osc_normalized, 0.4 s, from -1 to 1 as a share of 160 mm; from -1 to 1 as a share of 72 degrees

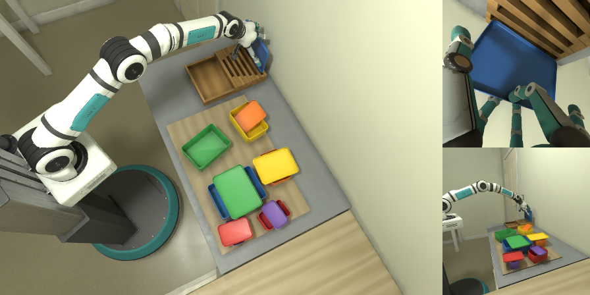R 944 -66 185, 67 -9 -74, 51 77 37, 149, tips 0 -110 136, -7 2 132, 67 92 133, -14 20 146, -23 -7 147. Base. Camera 227 -546 1104, 26 23 -94, 71 -71 2

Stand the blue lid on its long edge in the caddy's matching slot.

[0.000, 0.000, -0.014, 0.000, 0.000, 0.000, -0.70, 0.000, 0.000, 0.000, 0.000, 0.000, 0.000, 0.000, 0.000, 0.000, 0.000, 0.000, 0.000, 0.000, 0.000, 0.000, 0.000, 0.000, 0.000]
